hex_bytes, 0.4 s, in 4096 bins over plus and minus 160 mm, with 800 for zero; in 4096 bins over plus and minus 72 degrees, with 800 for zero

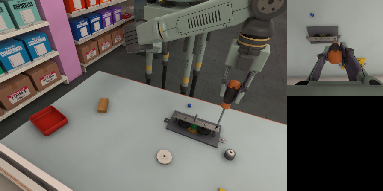R 260 308 396, 0 100 0, 87 0 -49, 30. Base. Camera 520, 0 63 78, 100 0 0

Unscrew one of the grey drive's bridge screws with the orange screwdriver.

7F87E97FF7FE7F525CFF9800800800
